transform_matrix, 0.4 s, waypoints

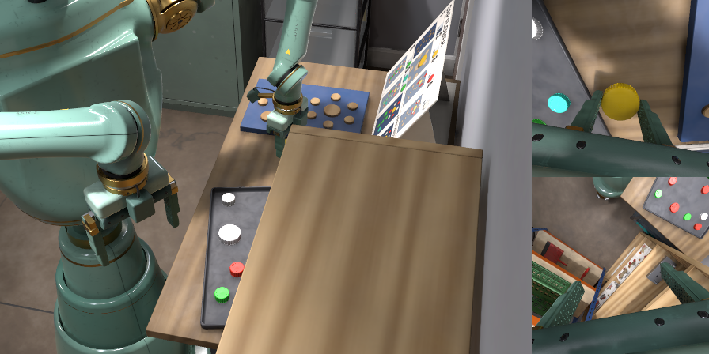R 482 -93 478, 0 0 -100, 0 100 0, 110. L 122 471 87, 0 -1 -100, -33 94 -1, 51. Base. Camera 1225 -389 1348, -58 42 -70, 61 79 -3
right matrix: -1.000 0.001 -0.001 0.482 0.001 1.000 0.003 -0.093 0.001 0.003 -1.000 0.478; gripper: 0.110
left matrix: -0.944 -0.330 -0.001 0.122 -0.330 0.944 -0.014 0.471 0.006 -0.012 -1.000 0.087; gripper: 0.051
base: 0.000 0.000 0.000

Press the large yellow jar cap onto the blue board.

left matrix: -0.954 -0.299 -0.003 0.059 -0.299 0.954 -0.002 0.623 0.003 -0.001 -1.000 0.086; gripper: 0.041
